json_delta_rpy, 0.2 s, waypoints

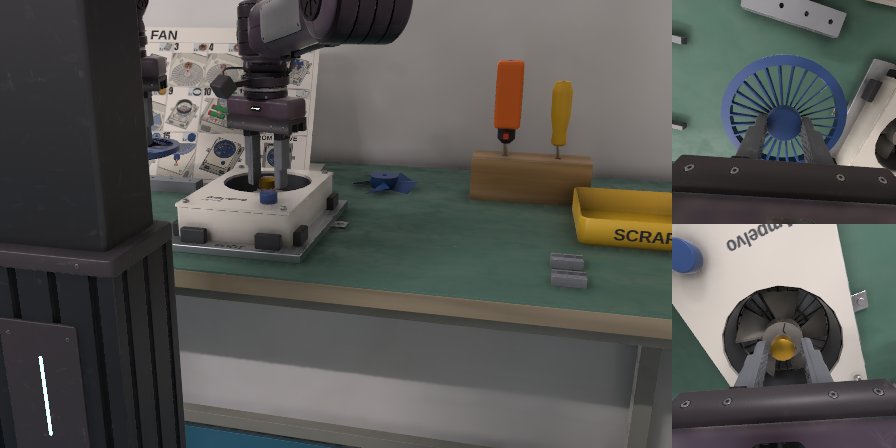R 326 -42 67, 0 0 -100, 29 96 0, 37. L 324 178 117, 0 0 -100, 18 -98 0, 37. Base. Camera -676 -403 337, 92 24 -31, 25 -97 0

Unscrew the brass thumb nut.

{"right": {"position": {"x": -0.2, "y": 0.2, "z": 0.5}, "rotation": {"roll": 0.2, "pitch": -0.4, "yaw": -27.0}}, "left": {"position": {"x": -0.2, "y": 0.0, "z": 0.2}, "grip": 0.25}}
